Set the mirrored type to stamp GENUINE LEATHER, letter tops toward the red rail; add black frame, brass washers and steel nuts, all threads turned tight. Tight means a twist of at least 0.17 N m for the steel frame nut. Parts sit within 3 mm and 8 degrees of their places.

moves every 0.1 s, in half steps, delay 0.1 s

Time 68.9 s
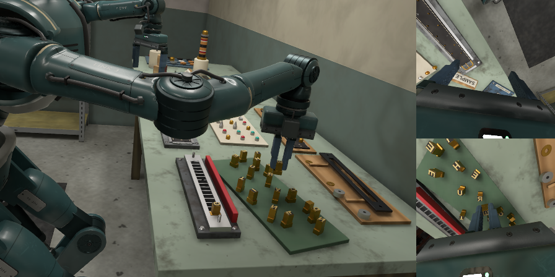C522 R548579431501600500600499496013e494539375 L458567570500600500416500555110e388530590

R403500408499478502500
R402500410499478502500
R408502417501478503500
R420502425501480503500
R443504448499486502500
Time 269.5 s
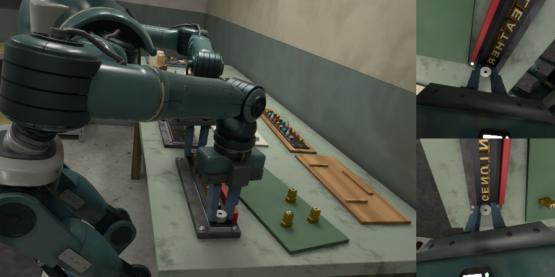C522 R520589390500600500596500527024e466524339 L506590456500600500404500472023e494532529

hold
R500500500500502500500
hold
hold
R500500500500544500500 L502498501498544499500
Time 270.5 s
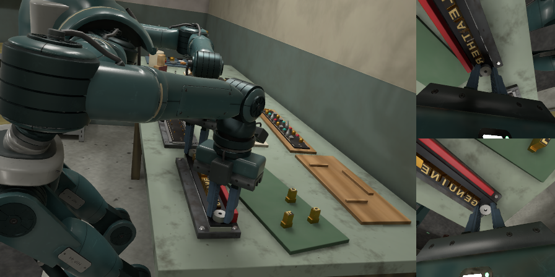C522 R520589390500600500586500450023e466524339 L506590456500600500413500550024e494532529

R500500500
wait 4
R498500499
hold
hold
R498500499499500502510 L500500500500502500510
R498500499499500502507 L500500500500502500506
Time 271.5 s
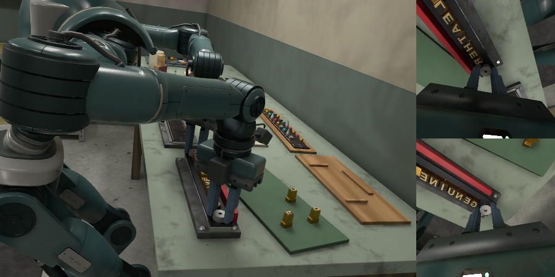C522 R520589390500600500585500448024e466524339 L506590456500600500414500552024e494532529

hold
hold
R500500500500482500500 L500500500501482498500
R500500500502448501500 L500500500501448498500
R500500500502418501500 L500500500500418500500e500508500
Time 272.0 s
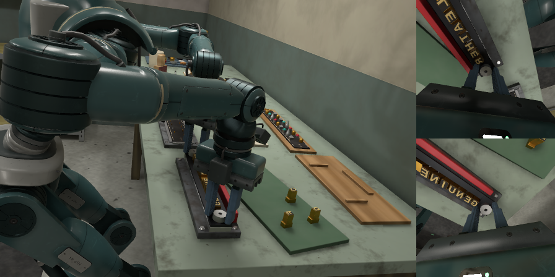C522 R520589390500600500593500463030e466524339 L506589456500600500407500537030e494532529

R501500498501400498500 L500500500500400500500
R501500498501390498500 L502500501500392500500
R500500500500386500500e502502501 L500498500500388500500
R502500501500390500500 L500500500500388500500
R502498501502394501500 L500500500500392500500
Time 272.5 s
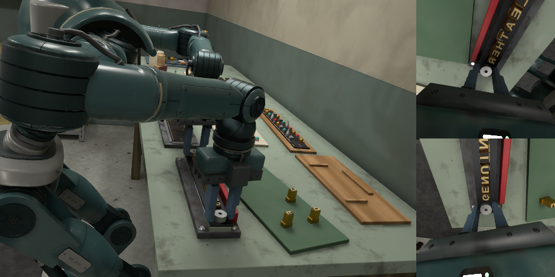C522 R520589390500600500582500557030e466523339 L506590456500600500418500443030e494533530

R500498500500440500483 L500500500500440500483
R500500500500520500500e502506501 L500500500500520500500
R500502500500578500500 L500500500500580500500
R500500500500600500500 L502500501500600500500
R500500500499582502500 L502500501500582500500
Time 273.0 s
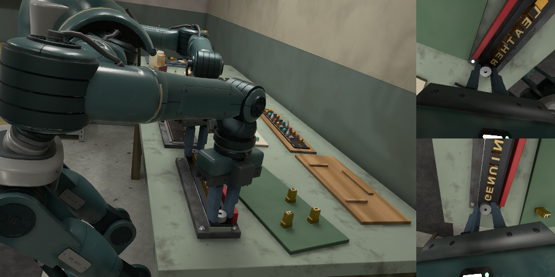C522 R520589390500600500592500540024e465523339 L506589455500600500408500460024e494533530

R500500500499540502500 L502500501500542500500
R500500500500512500500
hold
hold
R500500500498544499500 L502500501500544500500
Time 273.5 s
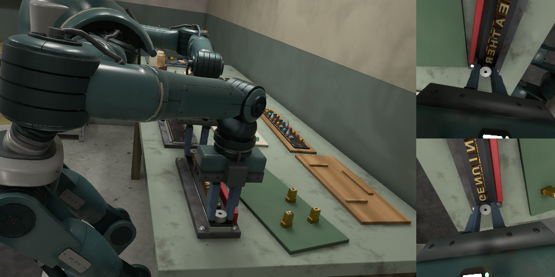C522 R520589390500600500597500523023e466523339 L506589455500600500403500477024e494533529

R500500500498588499500e502502501 L502500501500588500500
R500500500500606500500 L501500503498606499500
R500500500500602500500 L502500501498600499500
R500500500500564500500e500504500 L502500501500562500500
R499500502500524500500
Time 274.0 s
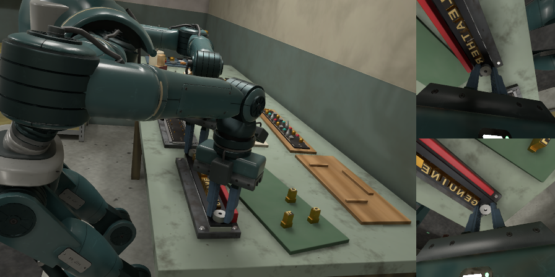C522 R520589390500600500586500449024e465523339 L506589456500600500414500551024e494532530

hold
hold
R500500500499500502510
R500500500499500502507
hold
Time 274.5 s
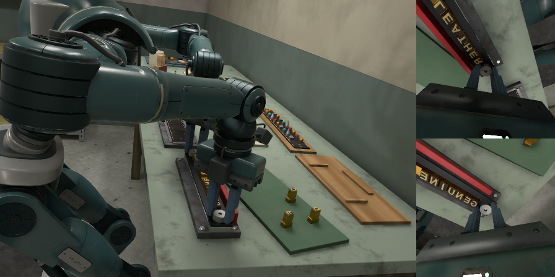C522 R520589390500600500585500448030e466524339 L506589456500600500415500552024e494532529

hold
R500500500500494500500
R500500500500458500500
R500500500502418501500
R501500498502398501500
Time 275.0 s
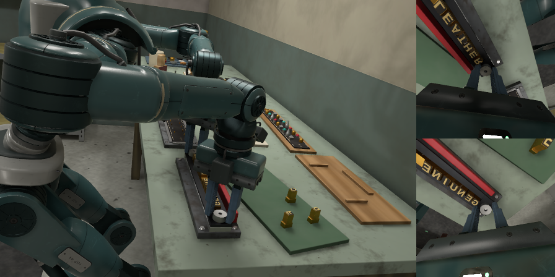C522 R520589390500600500597500475030e466523339 L506589456500600500415500552024e494532529

R501502498501400498483e497504501
R500502500501436498500
R500500500500476500500
hold
hold
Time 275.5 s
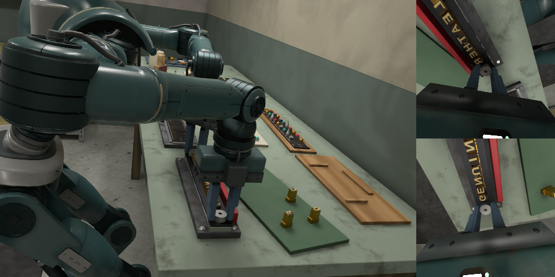C522 R520589390500600500597500523023e466524339 L506589456500600500415500552024e494532529

hold
R500500500500544500500
R500500500500588500500
R500500500500606500500
R500500500500600500500e500504500
R500500500500564500500
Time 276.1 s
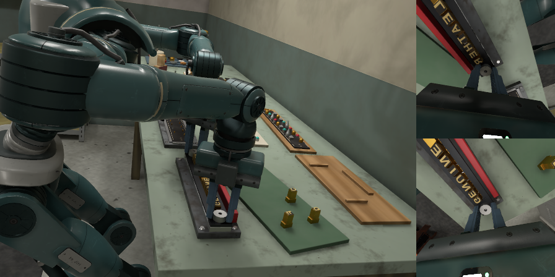C522 R520589390500600500593500464024e465523339 L506589456500600500415500552024e494532529

hold
hold
R500500500499502502500
hold
hold
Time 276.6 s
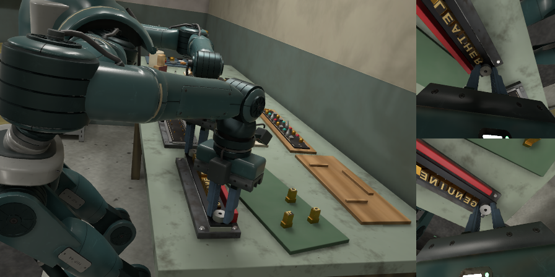C522 R520589390500600500585500448023e466524339 L506589456500600500415500552024e494532529

R500500500500502500510 L501500498500500500510
R500500500500502500508 L501500498500500500507
L500500500
hold
R500498500
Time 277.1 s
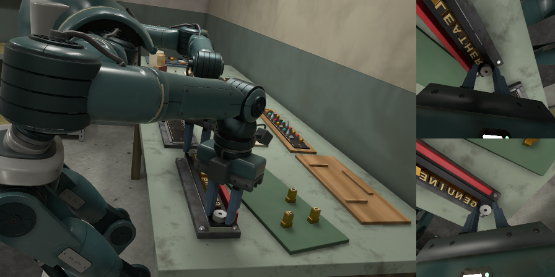C522 R520589390500600500585500447031e466524339 L506589456500600500415500552034e494532529

R500492500 L500492500
R500482500500498500500 L500482500
R501468496500490500500 L499466504500492500500
R504454491500480500529 L496454509500480500529
R507444481500458500500 L493444519500458500500
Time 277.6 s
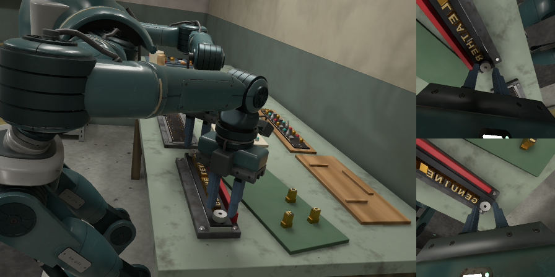C522 R520582389500600500589500454036e464524339 L506583457500600500411500546031e493529530

R512440475500436500500 L488440525500436500500
R514446469500424500500e496508500 L488446532500424500500
R515454467500424500500e496514499 L488454532500424500500
R510466474500440500500 L490466526502440501500
R506480485500462500500 L493478517502462501500
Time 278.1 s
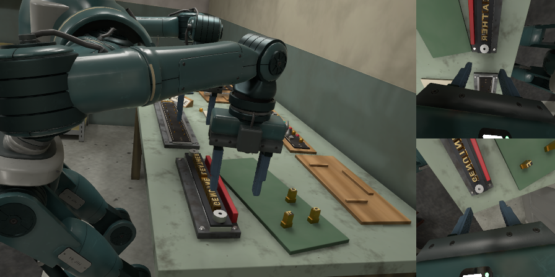C522 R523569382500600500599500513060e463525338 L502569464500600500401500487060e491521538

R503492493500482500500 L497492507500482500500
L499498502500494500500
hold
R500500500
hold
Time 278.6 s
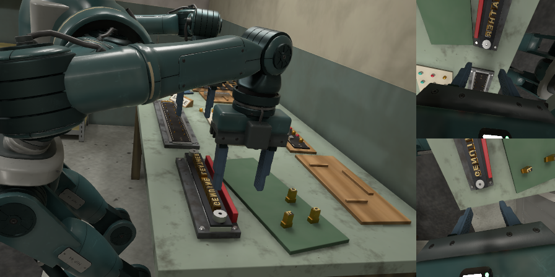C522 R523568381500600500598500521060e462525338 L502568465500600500402500478060e491520539

hold
hold
hold
hold
hold
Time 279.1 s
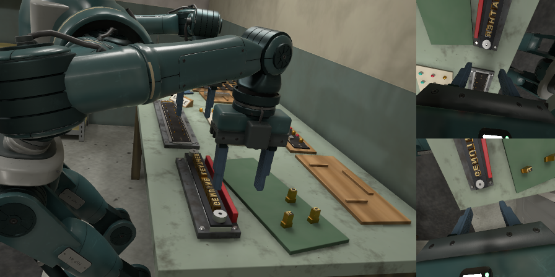C522 R523567381500600500598500521060e463525338 L502568465500600500402500479060e491520539

hold
hold
hold
hold
hold
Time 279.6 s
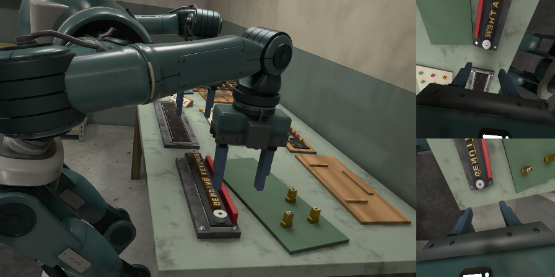C522 R523568381500600500598500521060e463525338 L502568465500600500402500479060e491520539

done
